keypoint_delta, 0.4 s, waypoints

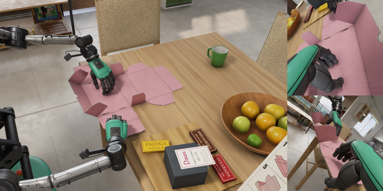R -95 823 730, -6 83 55, -8 -55 83, 56, tips 15 11 124, 21 82 126, 4 82 125, -12 83 122, -28 84 110. L -167 819 984, 1 100 0, -71 1 70, 38, tips 15 -22 124, 21 -74 125, 4 -75 125, -12 -76 122, -28 -78 109. Base. Camera 1591, 2 65 76, 100 -3 0

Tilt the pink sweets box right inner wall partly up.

R505443513502498504505504496t500500500i500500500m500499500r500500500l500500500 L499508500494499504501500498t501502500i500499500m500500500r500500500l500500500 B500500500
